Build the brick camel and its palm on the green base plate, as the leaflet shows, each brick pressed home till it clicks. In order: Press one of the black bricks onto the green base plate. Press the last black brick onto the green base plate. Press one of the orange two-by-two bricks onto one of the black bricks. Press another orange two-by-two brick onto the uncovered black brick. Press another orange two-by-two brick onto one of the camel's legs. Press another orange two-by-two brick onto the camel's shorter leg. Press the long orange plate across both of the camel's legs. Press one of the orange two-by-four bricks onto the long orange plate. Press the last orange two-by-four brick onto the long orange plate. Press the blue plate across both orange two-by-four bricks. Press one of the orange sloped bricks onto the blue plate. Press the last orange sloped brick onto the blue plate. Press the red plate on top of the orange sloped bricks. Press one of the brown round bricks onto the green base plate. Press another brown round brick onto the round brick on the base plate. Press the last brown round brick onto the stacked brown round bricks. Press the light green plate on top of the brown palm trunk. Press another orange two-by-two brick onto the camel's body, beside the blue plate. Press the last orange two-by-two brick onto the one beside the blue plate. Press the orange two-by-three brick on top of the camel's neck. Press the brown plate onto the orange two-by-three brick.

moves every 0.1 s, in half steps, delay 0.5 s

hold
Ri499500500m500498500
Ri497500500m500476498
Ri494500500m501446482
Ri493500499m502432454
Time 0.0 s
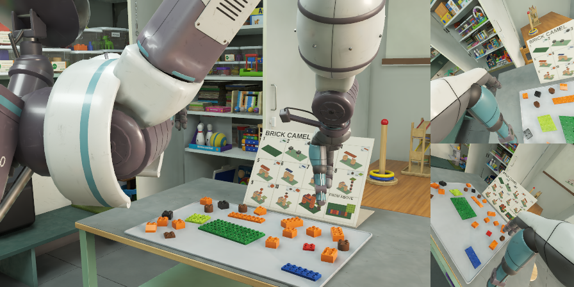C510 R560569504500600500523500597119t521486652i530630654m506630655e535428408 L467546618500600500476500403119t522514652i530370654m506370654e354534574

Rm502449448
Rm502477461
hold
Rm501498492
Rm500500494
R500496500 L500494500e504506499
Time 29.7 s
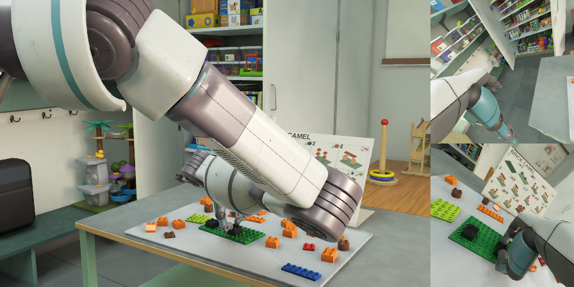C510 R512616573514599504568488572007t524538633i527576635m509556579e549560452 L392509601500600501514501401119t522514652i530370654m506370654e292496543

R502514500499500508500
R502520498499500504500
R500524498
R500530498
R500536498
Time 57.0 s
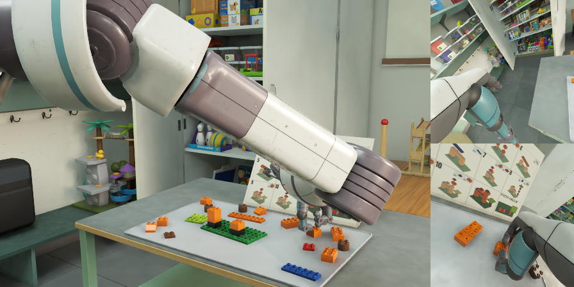C510 R572619573503600503583496555007t524538632i527576634m509554589e561548442 L392509601500600501514501401119t522514652i530370654m506370654e292497543

R392472502499490496500t500507498i501493497m500501497e488512514
R393474500499490494500m500501497e485516520
R392472502499490494500e482516524
R393474500499490496500t501507497m500501498e478520527
R393474500499490496500e475522531
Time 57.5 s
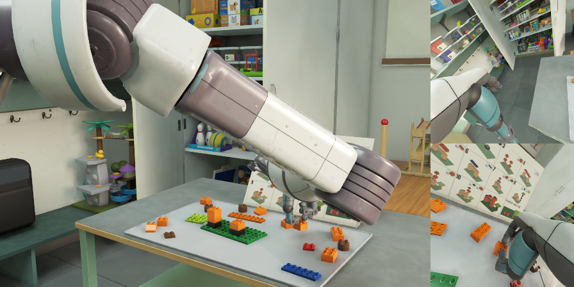C510 R559613573505600503580494559006t524539633i527576635m509554583e560548442 L392509601500600501514501401119t522514652i530370654m506370654e292496543

R399482499499490496500e475522531
R413488501499492496500e475520531
R433498500499494496500
R456510499
R474516500500498500500
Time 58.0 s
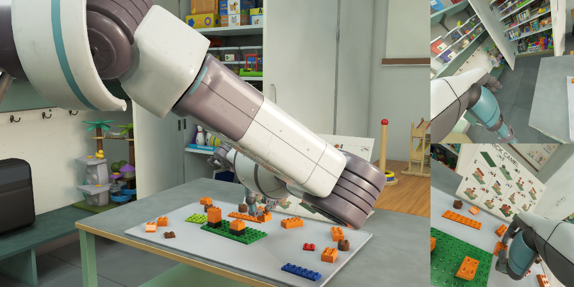C510 R529605573511599503574490567007t524539633i526576635m509556579e555553448 L392509601500600501514501401119t522514652i530370654m506370654e292496543

R492508501500498500500
R498502500
hold
hold
R502504500500498500500
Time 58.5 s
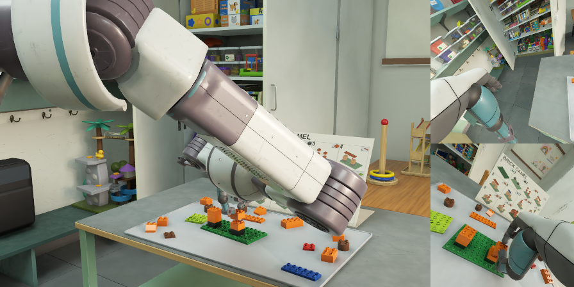C510 R513605573514599504570488570007t524539633i526576635m509556579e550558453 L392509601500600500514501401119t522514652i530370654m506370654e292497543

R504508501500496500500
R504508501
R502506500
R502502500
R504504499
R508504499499500504500
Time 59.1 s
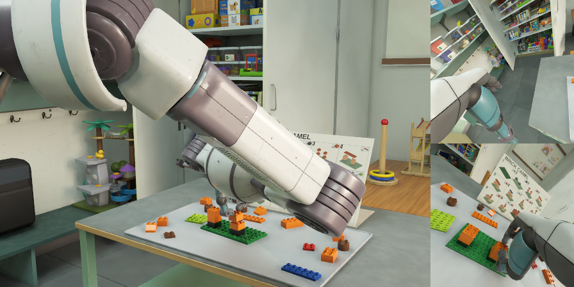C510 R513606573514599504569488572007t524539633i526576635m509556579e550558453 L392509601500600501514501401119t522514652i530370654m506370654e292496543

R508504499499500508500
R508504501500500512500
R506504501500500512500t500506498i501494497m500500499
R506510501500500510500i501493497
R502514500499500508500t500507498
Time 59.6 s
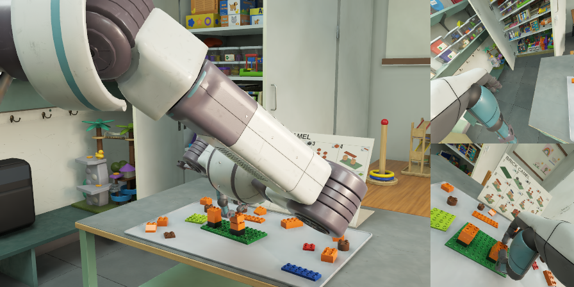C510 R514607573513599504568488572007t524539633i526576635m509556579e551557452 L392509601500600501514501401119t522514652i530370654m506370654e292496543

R502520500
R500524500
R500530500
R500538500e499504496
R502538498
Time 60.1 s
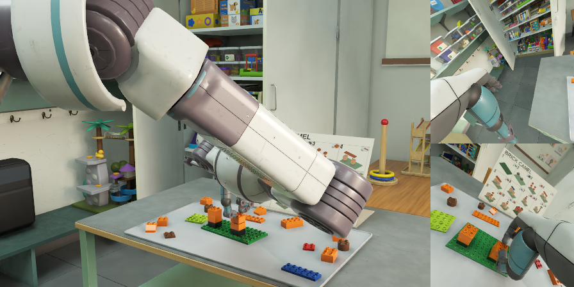C510 R515608573504600504569495572007t524539633i526576635m509556578e552557449 L392509601500600501514501401119t522514652i530370654m506370654e292496543

hold
hold
R500518500t500504500i500496500
R500500500t500500501i500499500
R500494500t500499500i500501500
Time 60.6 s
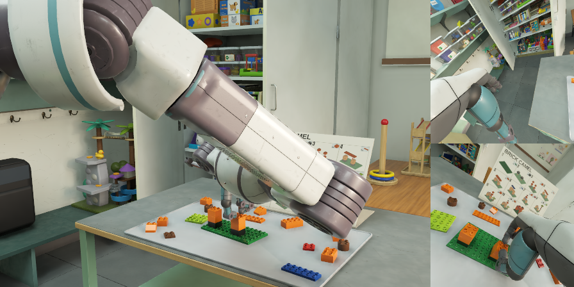C510 R515609573503600504569494572007t524539632i526577634m509556578e552556449 L391509600500600501514501401119t522514652i530370654m506370654e292496543

R500492500t500498500
R501484504502498500500i500502500
R502478514t500498500
R507484535502496500500i500502500m500499506
R512498556500494500500t500498501i499502501m500499507
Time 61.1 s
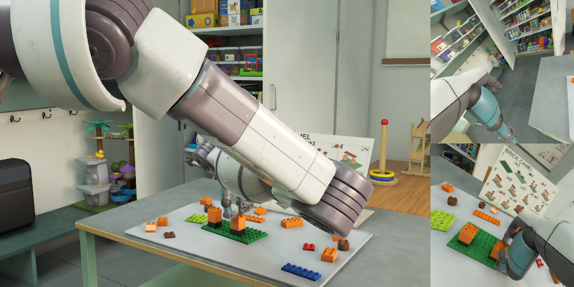C510 R515608573503600503569496572007t524539632i526577634m509556578e552557450 L392509601500600500514500401119t522514652i530370654m506370654e292497543

R517512575500492500500m500500507e485496546
R522518584500490500500m500500508
R522528584500490500500m500500507
R520538582500490500500i500501500m500499506
R518544582502490500500
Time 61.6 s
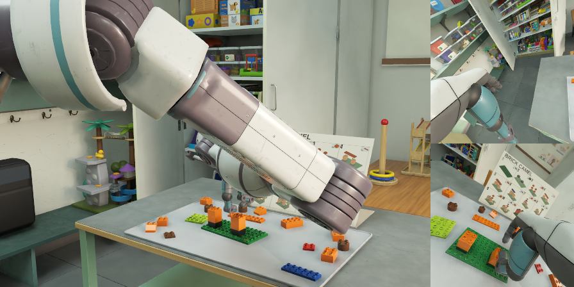C510 R516605577503600504568495574010t524537632i526579634m509555581e552556452 L392508601500600501514501401119t522514652i530370654m506370654e292496543

R519546578502490500500e468502552
R515546563502492500500e473500542
R511542544
R505536523502498498500
R503524509502498498500
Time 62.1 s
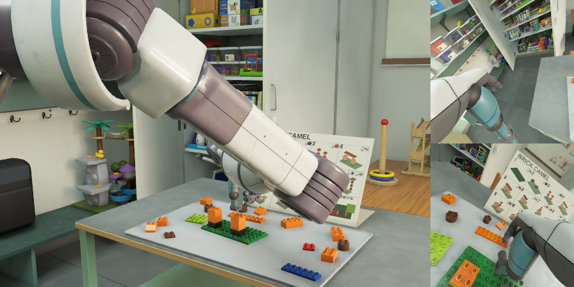C510 R521611598502600503561496579012t524535633i526581635m509554592e546556465 L392509601500600501514501401119t522514652i530370654m506370654e292496543

R500514502
hold
hold
hold
Rt500502500i500499500
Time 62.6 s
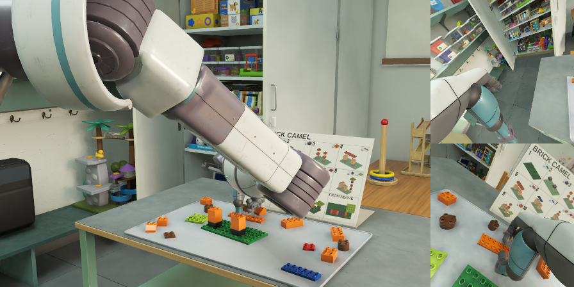C510 R523621611502600503557496582012t524535633i526581635m509554592e539556475 L392509601500600501514501401119t522514652i530370654m506370654e292496543

Rt500505500i500495500
hold
Ri500495500
Ri501495500
Rt500498499i500499499
Rt501501498i501497498m500500497
Rt501504497i501495497m500499496
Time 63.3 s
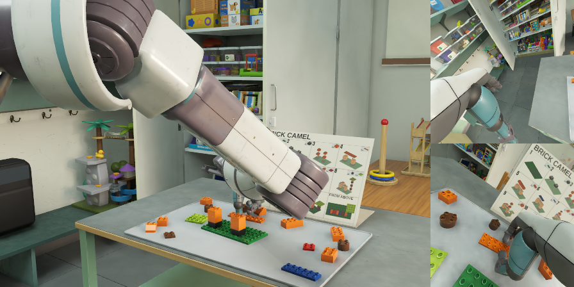C510 R523622611503600504557495582010t524537633i526580635m509554592e538557475 L392509601500600501514501401119t522514652i530370654m506370654e292496543

R500498500t501505498
R500492498t501507498i501494498m500500496
R497484493m500500496
R491474482502502500500i501493498m500500496
R482464469502504500500t500507498m500500496
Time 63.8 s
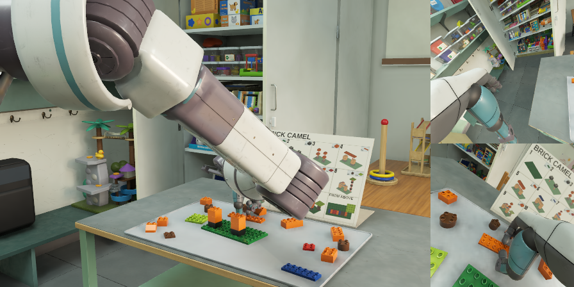C510 R523622611502600504557495582007t524538633i526576635m509554592e538557475 L392509601500600501514501401119t522514652i530370654m506370654e292496543

R470452445504508501500
R459442425506510501500i501493496m500500496e532500446
R451438412508510501500e533500440
R451440412508510499500e528500446
R454456418506510499500m500501498e519504454
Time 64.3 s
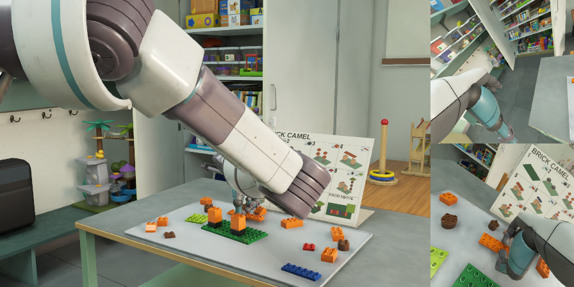C510 R522618609502600505558494582006t525539633i526576636m509554585e541557472 L392509601500600501514501401119t522514652i530370654m506370654e292496543

R460474431504508501500
R469494451502506500500
R481510467500504500500m500501499
R491512482
hold
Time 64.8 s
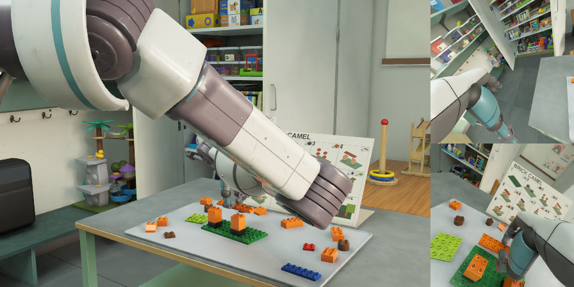C510 R511603589503599512564489576006t524539633i526576636m509554580e548558458 L392509601500600501514501401119t522514652i530370654m506370654e292496543

R500500500
hold
hold
hold
hold
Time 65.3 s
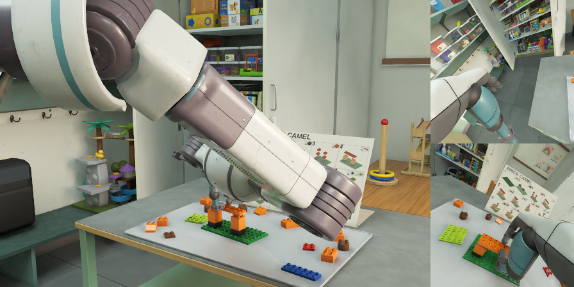C510 R506603579503599514567487573006t524539633i526576636m509555579e548560453 L392509601500600501514501401119t522514652i530370654m506370654e292496543

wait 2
R502504502498502502500
R501508504498504502500
R500508502498504502500
R498506502
R500504502
R499502504
R499500506
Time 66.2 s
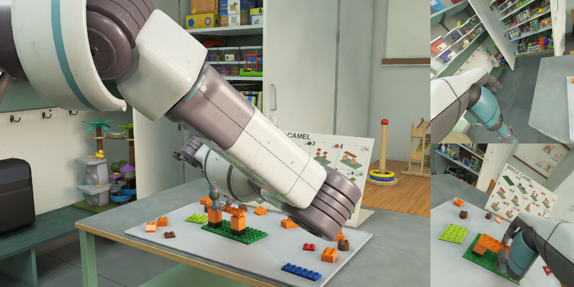C510 R506603580503599513568489573007t524539633i526576636m509555579e548560454 L392509601500600501514501401119t522514652i530370654m506370654e292496543

R499500506
R499502504
R500504502
R500504500500502500500t502506497i501494497
R502502500t502504498i501496498
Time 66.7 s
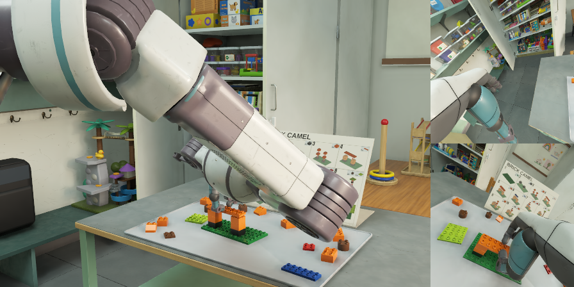C510 R506605580503599512569490572007t524539633i526576636m509555579e547560454 L392509601500600501514501401119t522514652i530370654m506370654e292496543

R502502500500504500500t502503499i501497499m500500501
R502502502500506500500t501503499m500500502
R502502502500508500500
R502502502500506500500i500496498
R502502502500504500500t501504498
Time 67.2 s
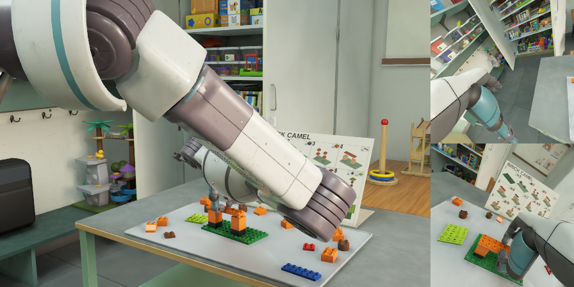C510 R506605581503599512569490572007t524539633i526576636m509555579e546561455 L392509601500600501514501401119t522514652i530370654m506370654e292496543

Rt501505498i500495497m500500499
Rt501506498i501494497
Rt501507498i501493497
Rt501506498i501494497m500500499
R500498500t501507498i501493497
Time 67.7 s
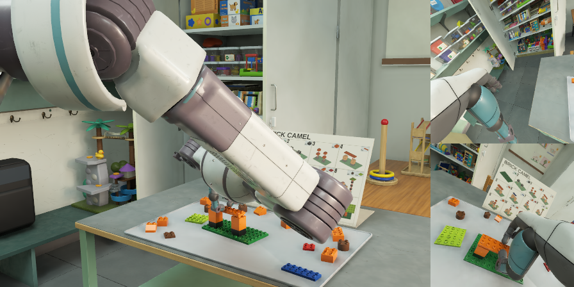C510 R506605582503599512573490568007t524538633i526576636m509555580e545562456 L392509601500600501514501401119t522514652i530370654m506370654e292496543

R500496500
R500492502t501505498i501495497
R500490500502500500500t501503498i501497498
R501488492508494503500m500500501e519488481
R502490486511490506500t501503499m500500502
R504494486510492503500i500496499
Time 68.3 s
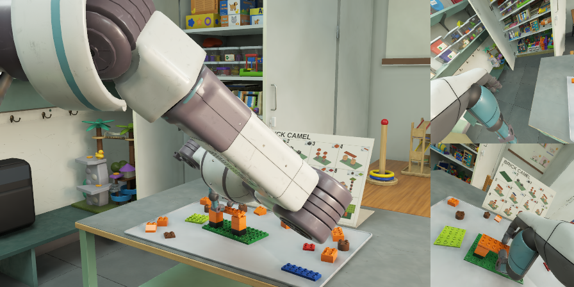C510 R506605582503599512573490568007t524539633i526576636m509555579e545562456 L392509601500600501514501401119t522514652i530370654m506370654e292497543

hold
Rt500504498m500500499
R500500502t500505498i501495498
hold
Rm500500499
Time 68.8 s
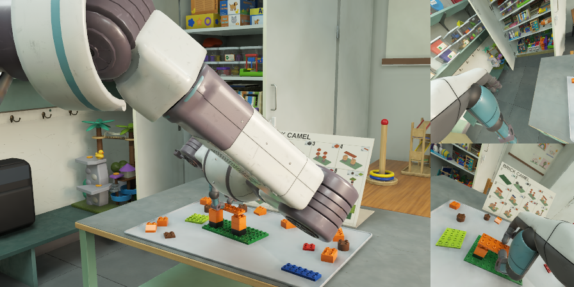C510 R506603581501599516571488570007t525538633i527576635m509555580e548560453 L392509601500600500514500401119t522514652i530370654m506370654e292497543

R500504500500498500500t501506498
R500510502498494500500i501494497
R502514502496492499500
R502510502
R500506502t500506498
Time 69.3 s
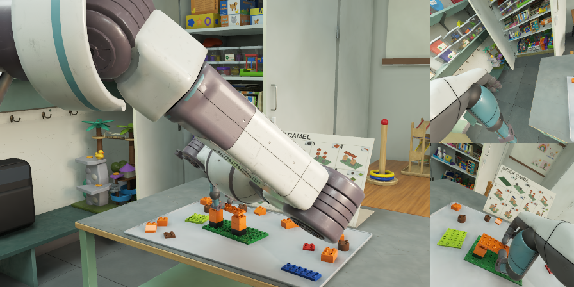C510 R506602580500598518570487571007t525538633i526576636m509555580e549560451 L392509601500600501514501401119t522514652i530370654m506370654e292497543

R497502504
R499500506
R499500506i501493497
hold
R500502502i501494497
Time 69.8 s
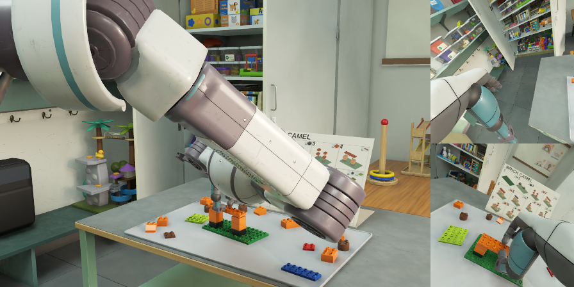C510 R507605580500599516567488573007t525538633i526576636m509555579e549560451 L392509601500600501514501401119t522514652i530370654m506370654e292496543

R502502502500502500500t501504498i501496498
Rm500500501
R502502500500504500500m500500502
R502502500500506498500
R502502502500506500500
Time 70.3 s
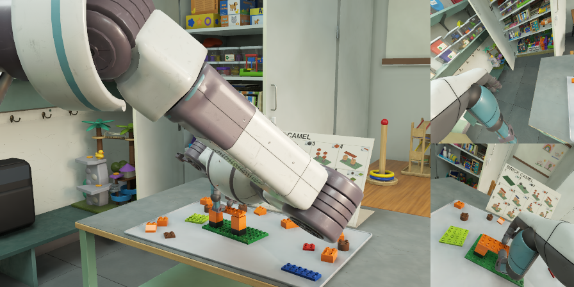C510 R506605581499599516567488574007t524538634i526575636m509555579e548560452 L392509601500600501514501401119t522514652i530370654m506370654e292496543

R502502502500506500500
R502502502500506500500t500504499
hold
Rt501505498i501495497
Rt501506498i501494497m500500499
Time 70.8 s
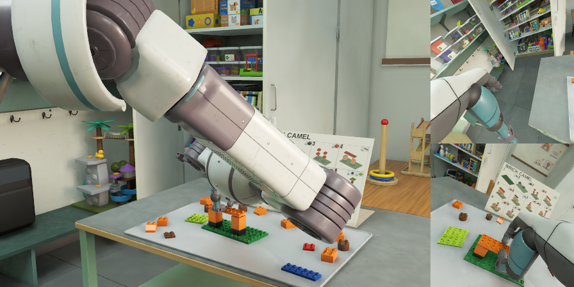C510 R507605582500599516569488572007t525538633i527576636m509555581e548561453 L392509601500600501514501401119t522514652i530370654m506370654e292496543

Ri501493497m500500498
R500502500496500499500t501507497i501492496
R500502502490500500500t501508497
R499504504484500500500
R499504504484498500500t501507498
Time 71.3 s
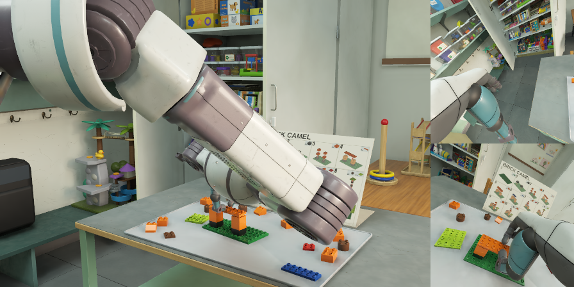C510 R507605582501599516571488569007t524538633i527576636m509555581e546561454 L392509601500600501514501401119t522514652i530370654m506370654e292497543

R500506502486498498500
R500510502490498498500
R500516500
R500522500
R500530500498500498500e498502502
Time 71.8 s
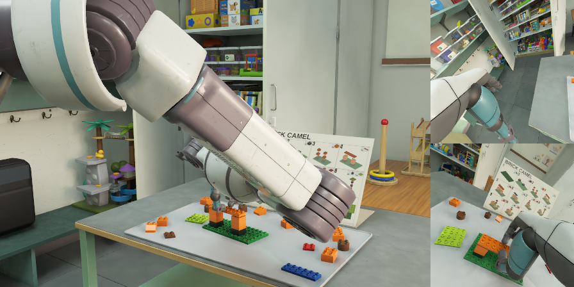C510 R507605582501600509571493570007t524539633i526576636m509555579e545561458 L392509601500600501514501401119t522514652i530370654m506370654e292496543

R500536500
R500540500
R500548500
R500550500
R500550500
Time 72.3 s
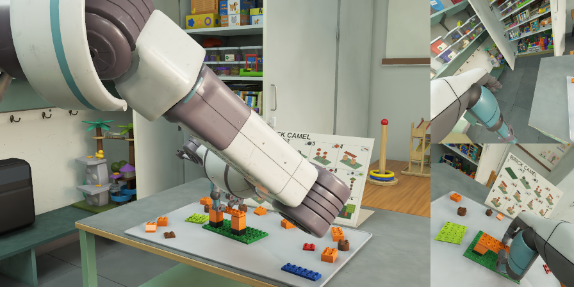C510 R507606582501600504570496571007t525538633i527576635m509555579e545560459 L392509601500600501514501401119t522514652i530370654m506370654e292496543

hold
hold
hold
R500522500t500504500i501495500
R500500502t500500501i500499500
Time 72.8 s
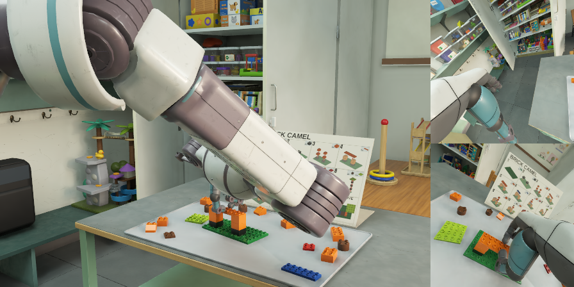C510 R507607582502600505570495571008t525538631i527576633m509555579e545560459 L391509600500600501514501401119t522514652i530370654m506370654e292497543

R500494502t500499500i500500499
R500490502t500498500i500501500
R500490500500500500500t500498500i500502500
R500492498t500498499i500502500
R500496498t500494501i499507501m500499506
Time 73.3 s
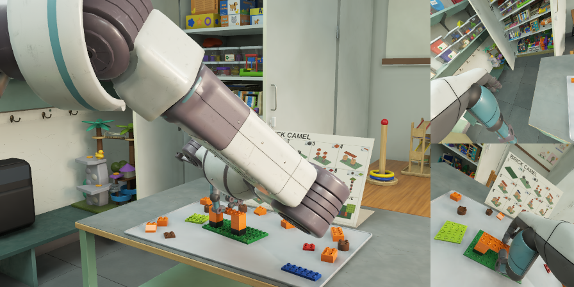C510 R507607582502600504570496571007t525538631i527577633m509555579e545560460 L391509600500600501514501401119t522514652i530370654m506370654e292497543

R500496500t500493501i499509501m500500507
R500490502m500500507
R500484500t499497501i499504501m500500507
R500486500m500500506
Rm500499505
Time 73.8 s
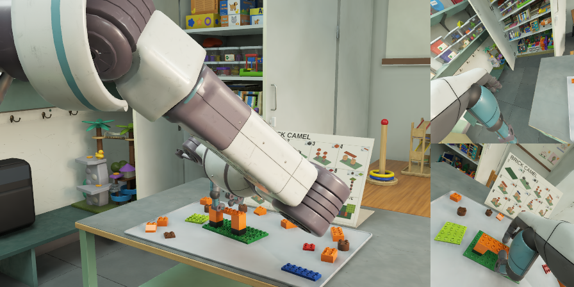C510 R507605582502600503570496571011t525536631i527578633m509555579e545560460 L392508601500600501514501401119t522514652i530370654m506370654e292496543

Ri500501500
Rm500500502
hold
hold
R498502498
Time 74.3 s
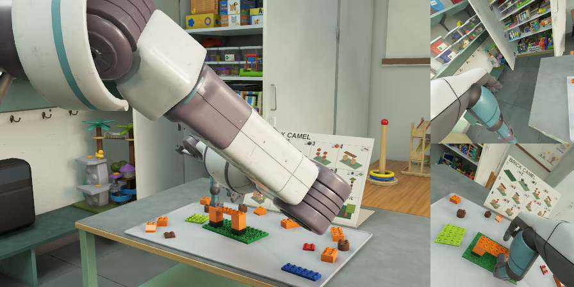C510 R507602582502600503570496571022t524529633i525587635m509555590e545559461 L392509601500600501514501401119t522514652i530370654m506370654e292496543

hold
hold
hold
R512500498500504500500t500503500i500497500e506492499
R527498494500508500500t500505500i500496500
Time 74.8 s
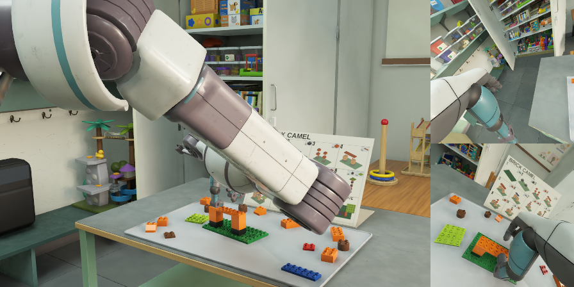C510 R507602582502600503570496571022t524529633i525588635m509555593e545559461 L392509601500600501514501401119t522514652i530370654m506370654e292496543

R550500489500516500500i500496500
R567508486500522500500i500496500
R587510485500530500500e515494480
R600510483500534500500t500501500e517490480
R604516479500534500500t500498500e517492480
R604518479500534500500t500501499i500497499m500500498e513494482
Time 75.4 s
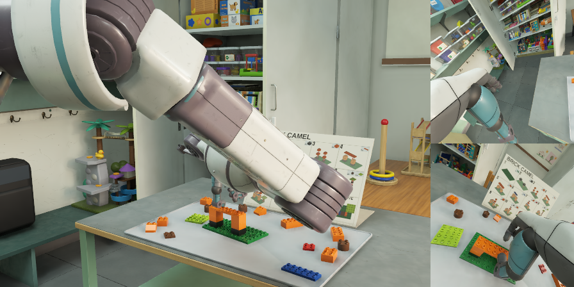C510 R509601582502600503572496569019t524531633i525586635m509555593e546558460 L392509601500600501514501401119t522514652i530370654m506370654e292496543

R602520479498534498500t500501500i500499500m499500500e508496485
R604518481498534498500i500499500e507494491
R602524479500534498500t501503499i501497499m500500498e505496493
R602524479500536498500t500501501i500501501m500500501e505498495
R602522481500536498500m500500501e502496500
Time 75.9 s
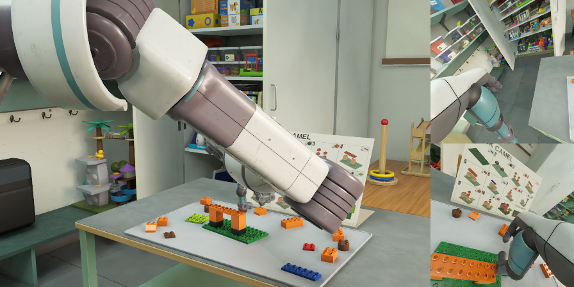C510 R531604578502600503587497549014t524534633i526582635m509555593e550556455 L392509601500600501514501401119t522514652i530370654m506370654e292496543

R602524479498534500500t500499501e501496506
R602522479498534500500e501496508
R600522481500534498500e498496512
R583526484500528498500
R562526489500520498500
